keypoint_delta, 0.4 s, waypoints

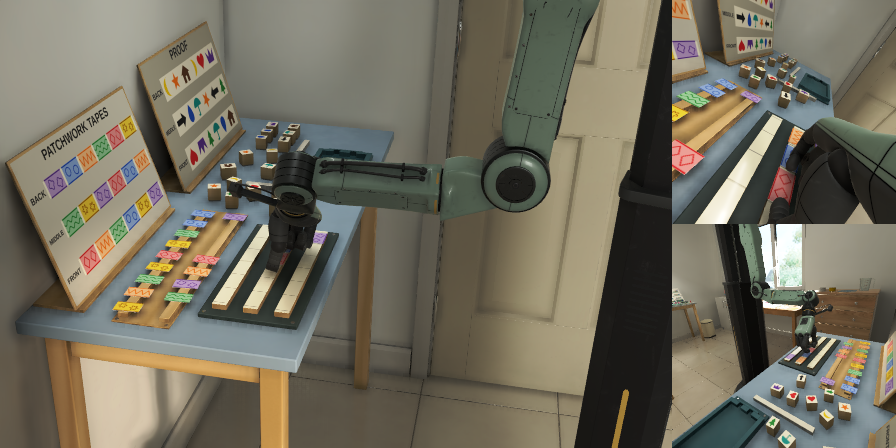R -86 750 1403, -19 98 5, 21 -1 98, 24, tips 22 26 128, 23 86 130, 8 53 84, -13 49 74. Base. Camera 1565, 1 43 90, 100 -3 0

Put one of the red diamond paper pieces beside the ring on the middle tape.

R496492499508503498510501506t499498500i499502500m500500500r500500501 B500500500
